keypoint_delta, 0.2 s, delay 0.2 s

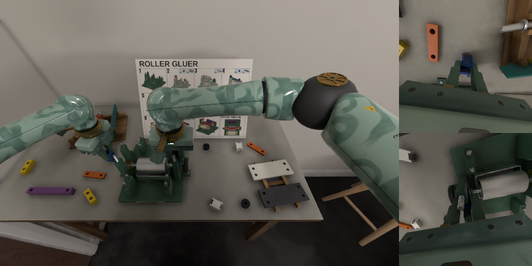R -72 437 280, 0 100 0, -100 0 0, 22. L -330 499 339, 0 100 0, 15 0 99, 22. Base. Head 0 49. Camera 536, 0 75 66, 100 0 0

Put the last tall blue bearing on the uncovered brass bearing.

R500501500515499499485499499 L500500500496501479503501521 B500500500
